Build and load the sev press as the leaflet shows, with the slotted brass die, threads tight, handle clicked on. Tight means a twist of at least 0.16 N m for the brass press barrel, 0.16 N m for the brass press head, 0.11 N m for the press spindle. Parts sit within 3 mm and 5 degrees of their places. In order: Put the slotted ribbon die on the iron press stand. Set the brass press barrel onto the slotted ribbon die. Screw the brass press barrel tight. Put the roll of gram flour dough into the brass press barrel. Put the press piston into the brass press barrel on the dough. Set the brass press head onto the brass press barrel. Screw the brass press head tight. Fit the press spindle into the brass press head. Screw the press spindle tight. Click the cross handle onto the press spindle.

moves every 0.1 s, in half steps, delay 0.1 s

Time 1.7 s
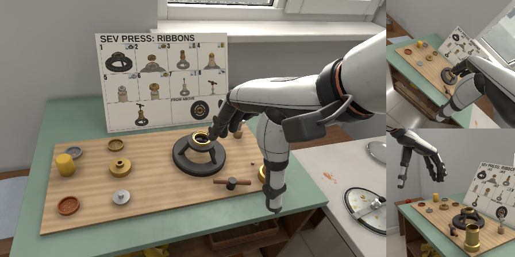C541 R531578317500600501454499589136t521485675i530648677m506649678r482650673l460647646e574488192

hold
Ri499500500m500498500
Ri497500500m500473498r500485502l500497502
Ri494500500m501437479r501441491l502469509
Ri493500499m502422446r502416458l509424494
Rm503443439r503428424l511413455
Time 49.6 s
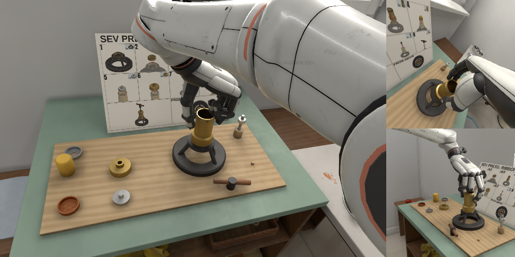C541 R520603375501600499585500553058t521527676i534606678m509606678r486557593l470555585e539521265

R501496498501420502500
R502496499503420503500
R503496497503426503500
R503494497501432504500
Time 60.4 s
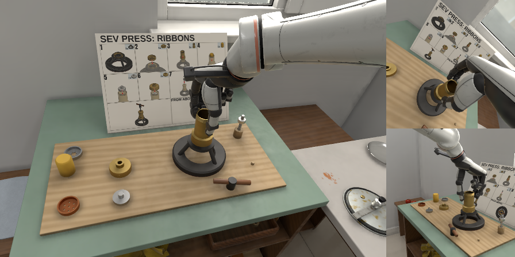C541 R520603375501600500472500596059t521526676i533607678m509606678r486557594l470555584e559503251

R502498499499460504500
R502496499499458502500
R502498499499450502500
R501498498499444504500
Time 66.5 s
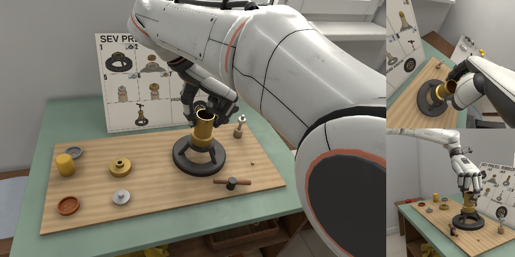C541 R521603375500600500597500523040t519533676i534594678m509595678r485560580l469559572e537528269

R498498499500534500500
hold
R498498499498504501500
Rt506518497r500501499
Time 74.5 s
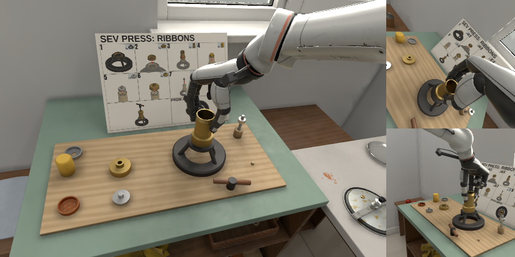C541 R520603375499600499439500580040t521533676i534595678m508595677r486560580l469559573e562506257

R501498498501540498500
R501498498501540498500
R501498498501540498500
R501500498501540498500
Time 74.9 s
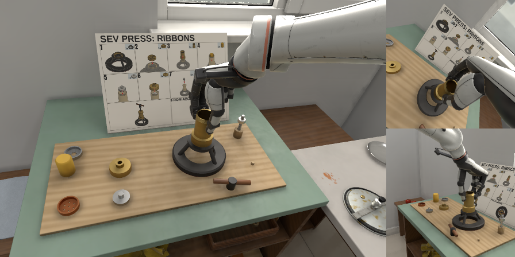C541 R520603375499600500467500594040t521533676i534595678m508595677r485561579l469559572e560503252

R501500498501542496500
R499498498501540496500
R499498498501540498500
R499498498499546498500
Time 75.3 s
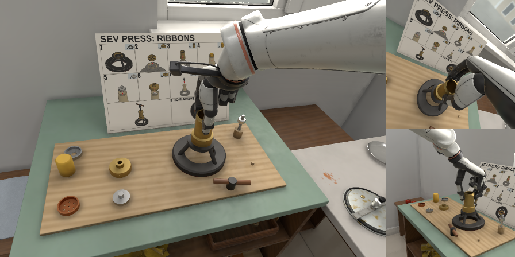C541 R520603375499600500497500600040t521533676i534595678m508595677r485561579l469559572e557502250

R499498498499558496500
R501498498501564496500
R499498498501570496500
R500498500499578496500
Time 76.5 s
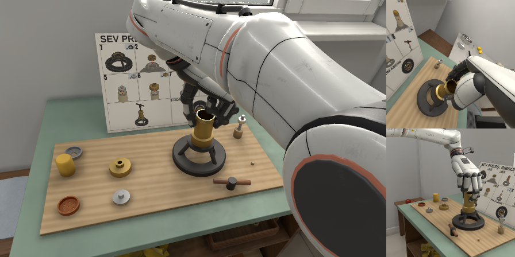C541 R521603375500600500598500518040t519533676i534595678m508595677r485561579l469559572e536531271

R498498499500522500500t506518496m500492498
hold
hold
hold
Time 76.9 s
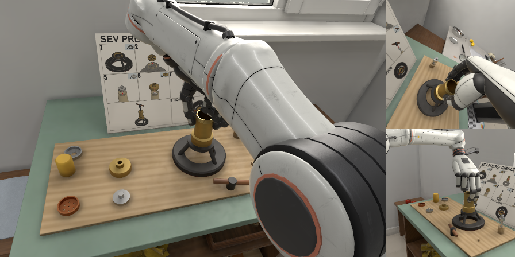C541 R520603375500600500600500504040t520534676i534595678m508596678r485561579l469559572e534542276

Rt504513498i499492498m500494498
Rt501504500i500498500m500498500
Rt500499500i500501500m500501500
Rt500499500i500501500m500501500
Rt500498500i500502500m500502500
Rt500498500i500502500m500502500
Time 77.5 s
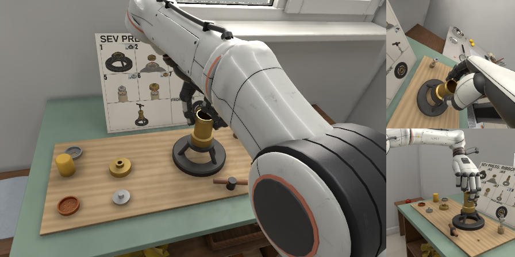C541 R520603375500600500600500504044t520532677i534597679m508598678r485561579l469559572e534542276

Rt501494500i500508500m500507500r500499502l500499502
Ri499509499m501509499r501497505l501498505
Ri499507499m501507499r500497510l502496506
Rt501499500i500502500m501502500r500499506l501498507
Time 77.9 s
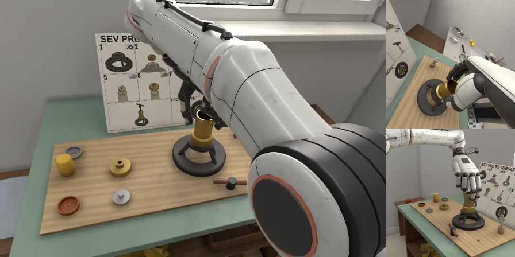C541 R520603375500600500600500504057t520527677i534605678m508606678r486559583l469558575e534542276

R503498497500498500500r500499504
R504498499500482500500m500499500r500500503l500500503
R502496499500466500500l501500502
R501496498501460502500r500500503l501500502
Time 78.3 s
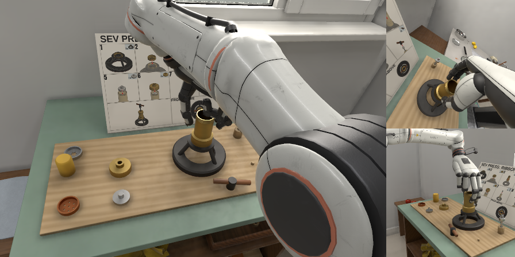C541 R520603375500600499599500513058t521526677i534606678m509606678r486558590l469556581e534539275

R501496498502460501500r500500503l501500503
R501496498502452501500
R501496498500438500500r500499502
R501496498500430500500
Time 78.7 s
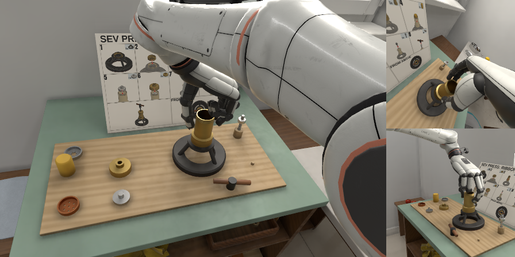C541 R520603375500600499588500547058t521526677i534606678m509606678r486558593l470556584e538523266

R501496498502424501500
R501496498503418503500
R503496497501420504500
R503496497501428504500
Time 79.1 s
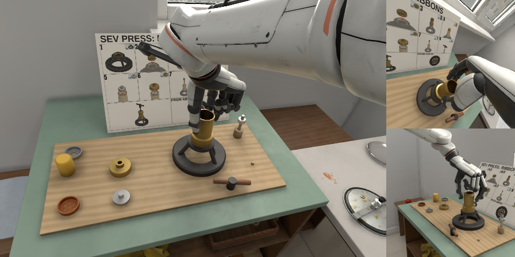C541 R520603375501600499555500584058t521526677i534606678m509606678r486557594l470556584e547509255

R504498499501434504500
R502498499501440504500
R502496499501450504500
R502494499503458503500
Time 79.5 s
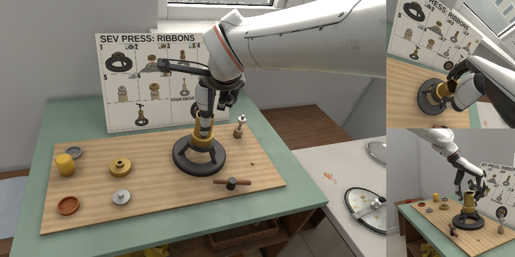C541 R520604375501600499507501600058t521526677i534606678m509606678r486557594l470556584e554503251

R504496499501460504500
R504498499501460504500
R504498501501460502500
R502498499499460502500
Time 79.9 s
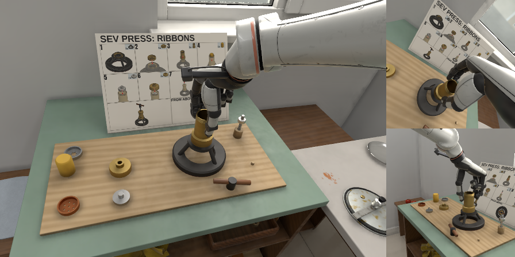C541 R520603375501600500472500596058t521526677i534606678m509606678r486557594l470556584e558502251

R500498500499458504500
R502498499501458504500
R502498499501456502500
R502498499499450502500
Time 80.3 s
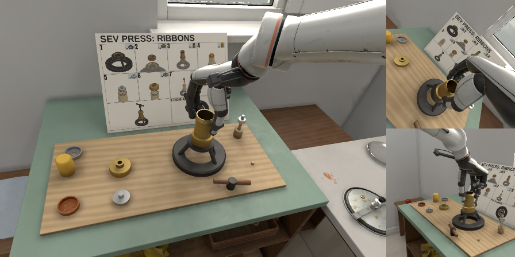C541 R520603375501600500443500583058t521526677i534606678m509606678r486557594l470556584e561504254

R500498500499446504500
R502498499499442504500
R502498499499434502500
R502500499499424502500
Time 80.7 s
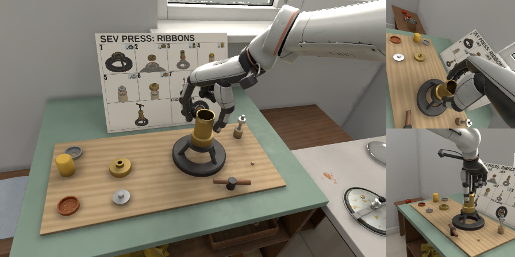C541 R520603375501600501415500552058t521526677i534606678m509606678r486557594l470556584e563510261

R501500498497426503500
R501500498496438501500
R502498499496446501500
R501500498496450501500
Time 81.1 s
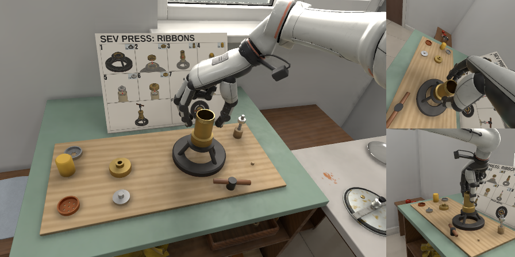C541 R520603375500600501400500503058t521526677i534606678m509606678r486557594l470556584e564524275

R501502498496468501500
R501500496498488501500
R501498496
hold
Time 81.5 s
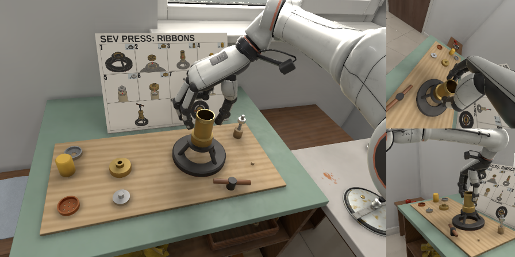C541 R520603375500600501401500483058t521526677i534606678m509606678r486557594l470556584e563537282

hold
hold
Rt500504500i500494500m500496500
Rt500505500m500495500
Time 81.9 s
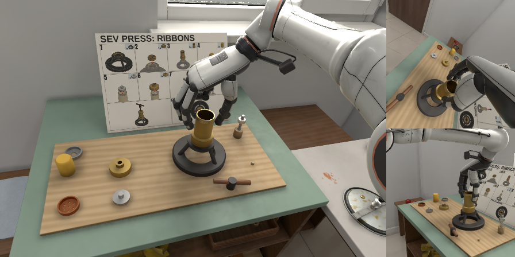C541 R520603375500600500401500484058t521527677i534606678m509606678r486557594l470556584e563537282

Ri500494500
Rt500504500i500493500m500495500
Rt500504500i500494500m500495500
Rt500499500i500493500m500495500
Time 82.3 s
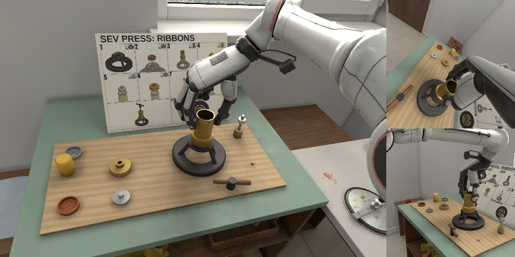C541 R520603375500600500401500484046t521531677i534597679m509600678r486557594l470556584e563537282

Ri499498499m500495500
Rt500501500i499497499m500501500
Rt501510498i499495498m500499499r500500499l500500499
Rt501517497i499491498m500495498r500500496l500500496
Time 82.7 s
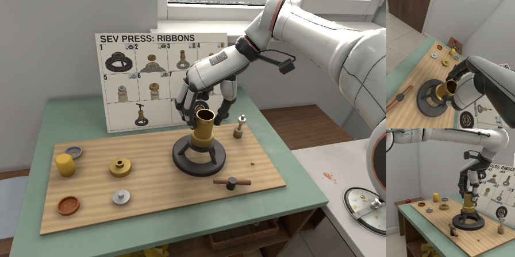C541 R520603375500600500401500484045t521530677i534596678m509597678r486557594l470556584e563537282

Rt502522495i499488497m500491497l501500496
Rr500500496l501501496
R499496498500508500500i498488497r500500496l501501496
R499496498500528500500t501520496r500500496
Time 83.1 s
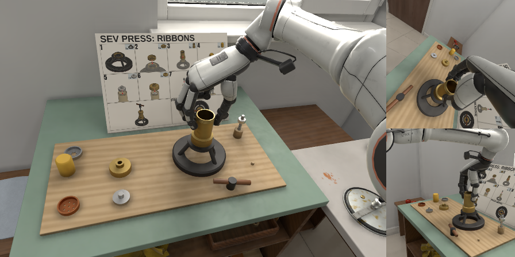C541 R520603375500600500401500484041t521533676i534595678m509596677r486557589l470556580e563537282

R499498498500544500500r500501496l501501497
R501498498502550499500r500501496l500501497
R502498499502560499500
R500498500502572499500t503520496r499501496l500501497
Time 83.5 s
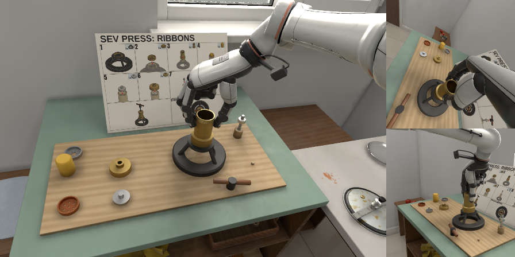C541 R520603375500600499402500518041t520533676i534595678m509596677r486558584l470558576e564525275

R499498498502574499500
R501498498504570499500
R501498498503564497500r500502498l500501498
R501498498503558497500
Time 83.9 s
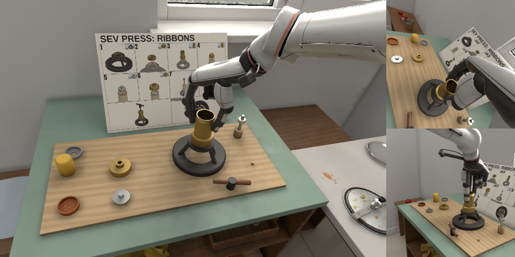C541 R520603375499600499424500565041t520533676i534595678m509596677r486558581l469558573e563510262

R501498498503552497500
R501498498501544498500r499502499
R501498498501540498500
R501498498501540498500
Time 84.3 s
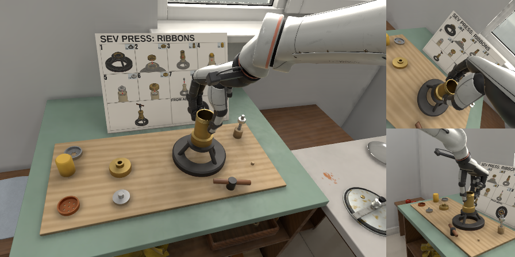C541 R520603375499600499454500589041t520533676i534595678m509596677r486561579l469559572e561504254

R501498498501540498500
R499498498501540496500
R499498498501540496500
R501498498501540498500
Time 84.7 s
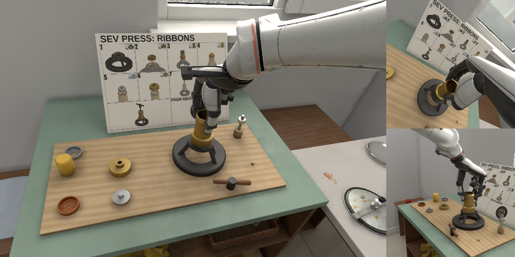C541 R520603375499600500483500598041t520533676i534595678m509596677r485561579l469559572e558502251

R502498499499542498500t504520495
R502498499499548496500
R500498500501558496500
R499498498501564496500
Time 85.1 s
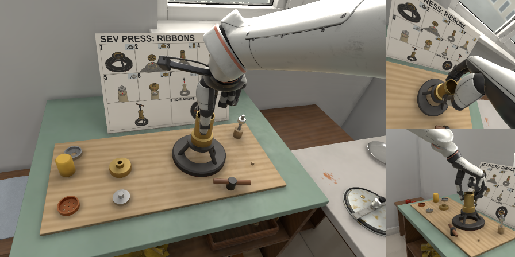C541 R520603375499600500517500598041t521533676i534595678m509596677r485561579l469559572e554503250

R500498500499570496500
R500498500499578496500
R500498500499582496500
R500498500499580496500
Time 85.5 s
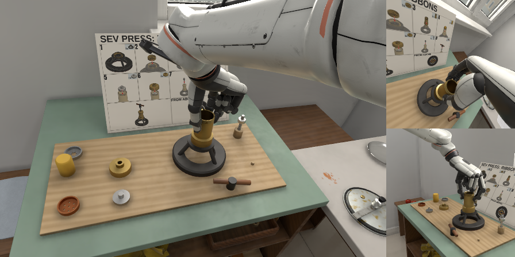C541 R520603375499600501567500574041t519533676i534595678m509596677r485561579l469559572e547509256

R499496498499574498500t507520496
R499498498498564499500
R501498498498552499500
R501498498498544499500t509520496m499490497
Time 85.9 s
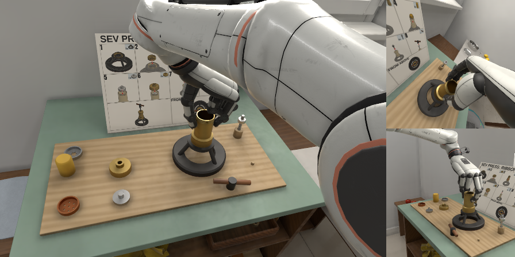C541 R520603375499600501593500537040t518534676i534594678m509597678r485561579l469559572e538524267

R501498498498542499500
R501500496498538499500
R500502494498524501500
hold
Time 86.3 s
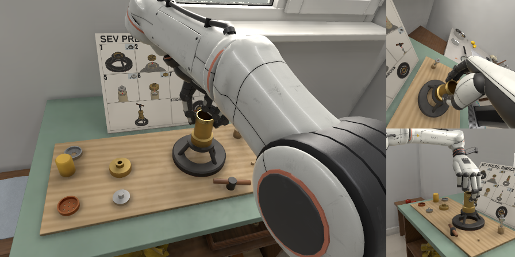C541 R520603376501600501600499505039t521535676i534592678m509598678r485561579l469559572e534540275

hold
Rt505517496i499493498
Rt502508498i499497499m499495498
Rt500499500i499500500m500501500
Rt500499500i499501500
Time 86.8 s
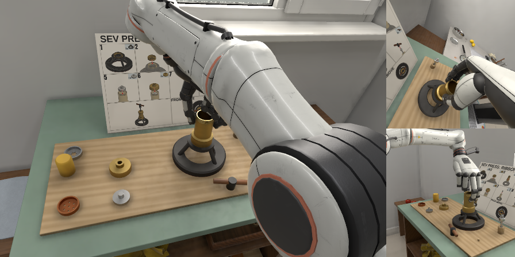C541 R520603376500600501600500505040t521534676i535593678m509599678r485561579l469559572e534543276

R500500492t500498500i500501500m500502500
Rt500498500i500501500m500502500
Rt500496500i500503500m500504500
Rt500494500i499511500m500506500r500498506l501498505
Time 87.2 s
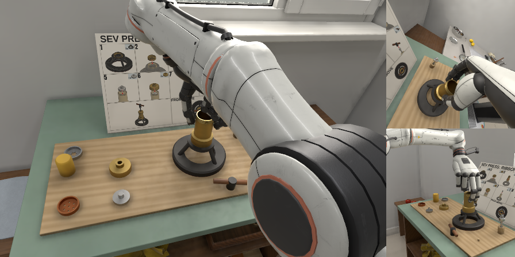C541 R520603375500600500600500504045t521532676i535596678m509601678r485561579l469559572e534543276

Rt500496500i499512499r500498505l500498504
Ri499509499r501497510l500497508
Ri500502500r501499506l500499504
R502498499500488500500i500498501r500500505
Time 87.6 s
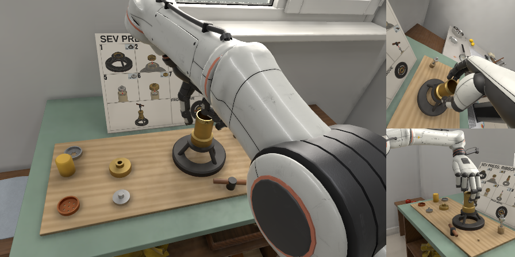C541 R520603375500600500600500504059t521527676i533608677m509606678r486558587l469556578e534543276

R502498499500470500500r500500503l501500502
R503496497500460500500r499500503l501500502
R501496496501458502500l501500502
R501496498502458501500r500499502l500500502
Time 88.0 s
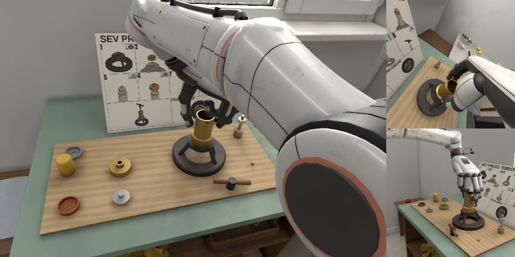C541 R520604375500600499597500525058t521527676i534606678m509607678r486558592l469556581e536532272

R501496498502448501500l500500502
R501496498501432502500
R501496498501422502500l501500502
R501496498502418501500l501499501
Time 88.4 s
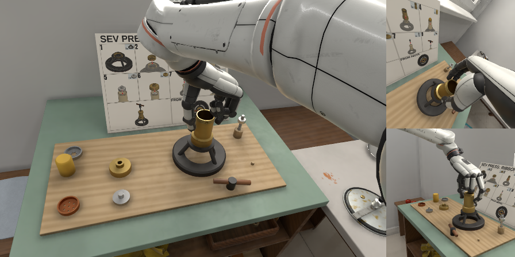C541 R520604375500600499581500558058t521527676i534606678m509607678r486557593l469556583e541517262

R503496497503420503500l501499501
R504494499503446503500
R504494499503480503500
hold
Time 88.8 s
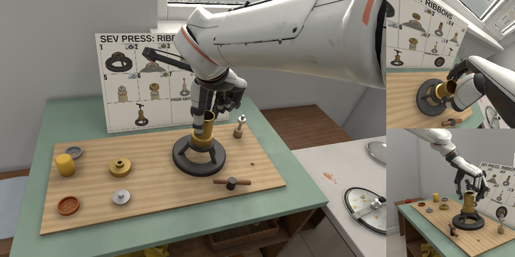C541 R520603375501600500539500592058t521527676i534606678m509607678r486557594l470555585e550506253

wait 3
R502498499
hold
hold
R502498499t500502501i500497500m500497500
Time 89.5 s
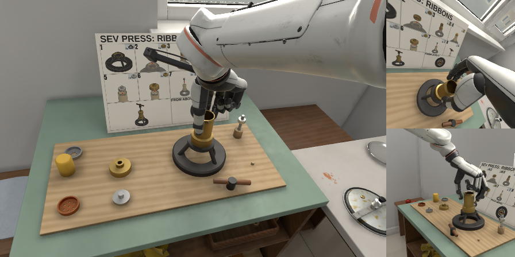C541 R520603375500600500538500592058t521527676i534606678m509607678r486557594l470555585e550505252

Rt500504501i500494500m500494500
Rt500505500i500494500
Rt500506500i500494500m500494500
Rt500506500i500494500m500494500
Rt500500499i500494500m500494500
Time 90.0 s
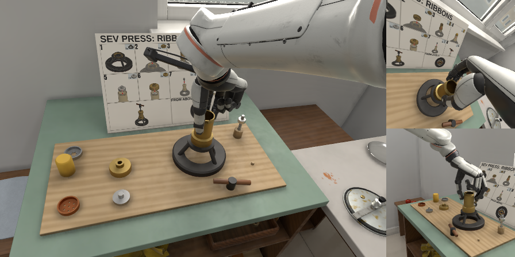C541 R520603375500600500538500592048t521531677i534599678m509600678r486557594l470555585e550505253

Ri500494500m500494500
Rt500503499i500498499m500499499
Rt501512499i500496499m500497499r500500499l500500499
Rt502520497i499494498m500495497r500500496l501500496
R501498498500504500500t502524495i499490497m500491497
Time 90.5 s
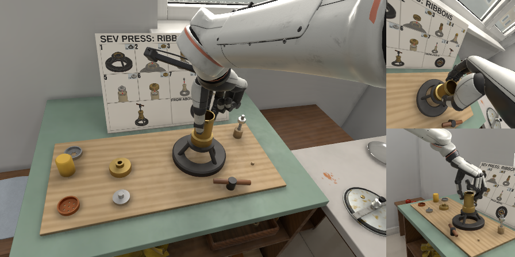C541 R520603375500600500538500592043t521531677i534595678m509595678r486557593l470555584e550505253

R502498499500530500500r500500496l501501496
R502498499500558500500i498489497m499490497r500500496l501501496
R502498499499574498500t505522495r500500496
R502498499499578498500t510522496m499489496r500501496l500501497
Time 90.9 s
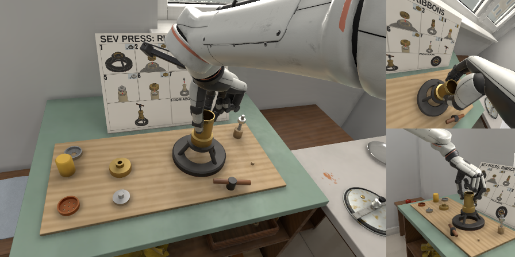C541 R520603375499600500557500582040t516534676i535594678m509596678r486557588l470556579e547508255

R498498501499574498500t513522496m500492497r500501496l500501497
R498498501499574498500t517522496r500501496l500501497
R499500498499552498500
Rm499491497r499501497l500501497
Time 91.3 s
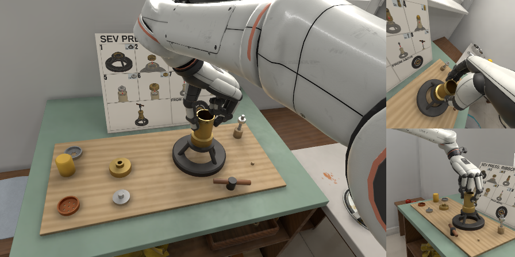C541 R521603375499600501592500539039t513533676i534594678m509594678r486557583l470558575e539522266

R500500500498506499500
hold
Rr500502499l500501499
R501500498t509520496i498491498m500490497
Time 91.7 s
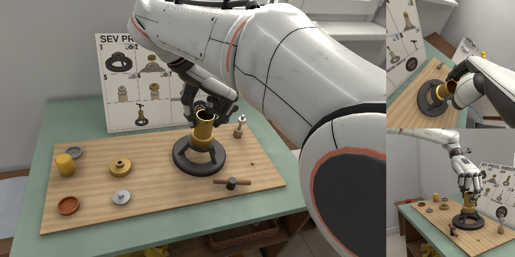C541 R520603375500600500595500531040t519533677i534594678m508596678r486558580l469559573e537527269

Rt504509499i499496499m500496499r500501500
Rt500499500i500501500m500501500r500499501l500499500
hold
Rt500499500i500502500m500502500
Rt500498500i500502500m500502500l501500500
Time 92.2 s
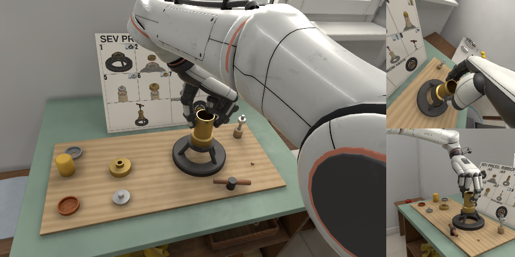C541 R520603375500600500595500530043t518532677i534595678m508597678r486558581l469558572e537527269

Rt500496500i500504500m500504500
Rt502493500i500510500m500508500r500498504l501497503
Rt502496500r500499509l501498507
Rt502498500l501498506
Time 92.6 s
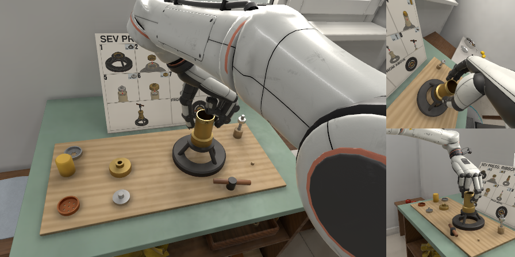C541 R520604375500600500595500530055t519527677i534603678m508604678r486557583l469557574e537527269

Rt501501500r500499505
Rt501501500i499500500r500500503l500500502
Rr500500503l500500502
R501492498l500500502
R501482498r499500503l500500502
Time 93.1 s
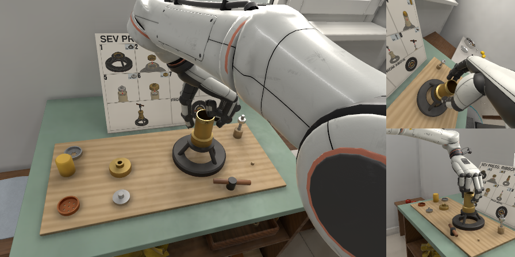C541 R520604375500600500595500530058t521527677i534606678m508606678r486557591l469556580e537527269

R502468499l501500502
R502456499l501500503
R495444497500496500500
R486436494500492500500
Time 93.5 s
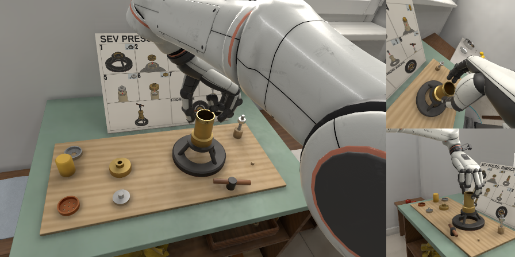C541 R520597375500600500595500530058t521527677i533606678m508606678r486557594l470556583e537526268

R468440491500488500500
R450454485500486500500
R427470480500482500500
R411484474500480500500
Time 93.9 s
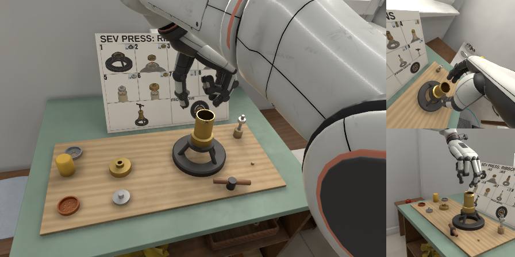C541 R513585373500600500593500538058t521527677i533606678m508606678r486557594l470556584e535525266

R400494471500478500500
R398498472500478500500
R398500472501478502500
R395502470499476502500
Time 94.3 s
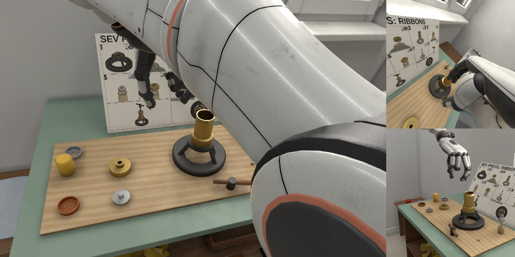C541 R495583369501600500586499550058t521527677i533606678m508606678r486557594l470556584e527527263

R400508473501476502500
R405520476501478502500
R410536476501478502500
R416550477501478502500
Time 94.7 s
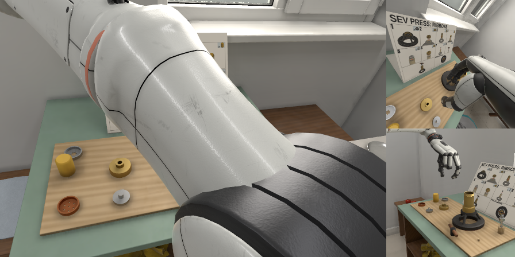C541 R470586362501600500575499566058t521527677i533606678m508606678r486557594l470556584e517535261

R420562477501478504500
R423570479499478504500
R424574481501478502500
R424572483501478502500
